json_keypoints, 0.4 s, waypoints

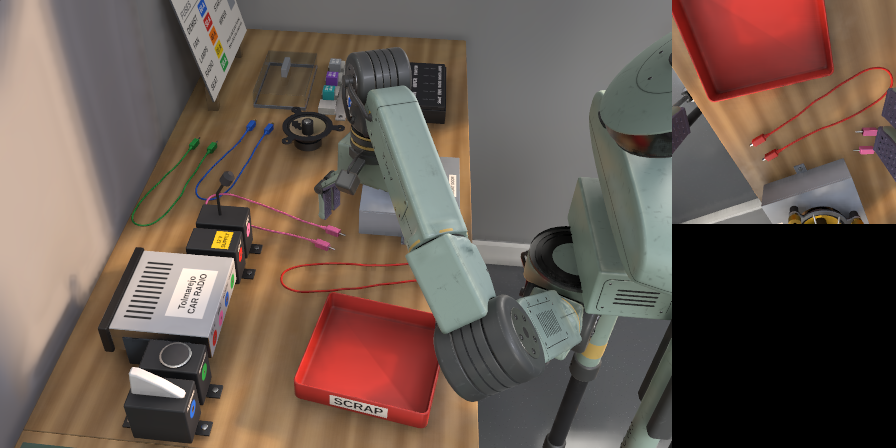R 525 -22 243, 2 3 -100, 92 -40 1, 120. Base. Camera 482 786 960, 8 -75 -66, -99 -11 0
{"arm": {"points": [523.3, -25.7, 362.5, 461.4, 5.7, 242.2, 589.4, -50.7, 243.0]}, "base": [0.0, 0.0, 0.000]}

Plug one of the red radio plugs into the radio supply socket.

{"arm": {"points": [509.9, -33.1, 348.9, 490.1, 3.9, 226.7, 551.4, -69.4, 232.1]}, "base": [0.1, 0.2, 0.000]}
